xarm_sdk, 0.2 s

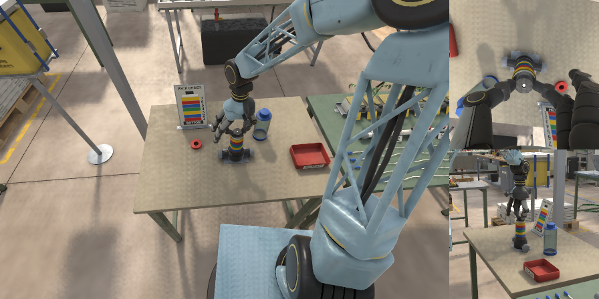R 561 196 194, 0 0 -100, -27 96 -1, 30, tips 0 -28 175, 30 96 176, 0 25 178, -30 95 176. Camera 12 209 828, 58 4 -82, 7 -100 0
arm.set_servo_cartesian([561.2, 195.6, 194.2, -179.7, 0.0, -164.6])
arm.set_gripper_position(167)
arm.move_thumb(0.0, -28.0, 175.4)
arm.move_index(30.3, 95.6, 175.7)
arm.move_middle(0.0, 25.2, 177.6)
arm.move_ring(-30.3, 94.9, 176.4)

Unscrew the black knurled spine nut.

arm.set_servo_cartesian([562.4, 195.0, 194.9, -179.8, -0.3, -142.5])
arm.set_gripper_position(84)
arm.move_thumb(0.0, -12.0, 170.1)
arm.move_index(30.3, 95.3, 175.9)
arm.move_middle(0.0, -1.2, 167.5)
arm.move_ring(-30.3, 94.6, 176.6)
